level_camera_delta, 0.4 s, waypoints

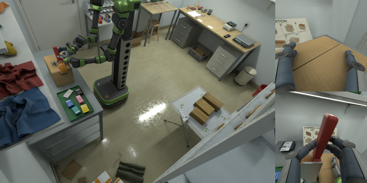R -541 920 1059, -89 23 -39, -44 -22 87, 17, tips 0 -19 144, 12 19 148, -12 12 145. L -640 1106 1197, -98 21 4, 6 7 100, 126, tips 0 75 146, 12 -74 147, -12 -74 146. Base. Camera 1333, 13 77 62, 99 -16 0

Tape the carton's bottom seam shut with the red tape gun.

R479477527483500488485t500531484i500466482m500478489 L502506500499499498500t500499500i500501501m500498499 B500500500
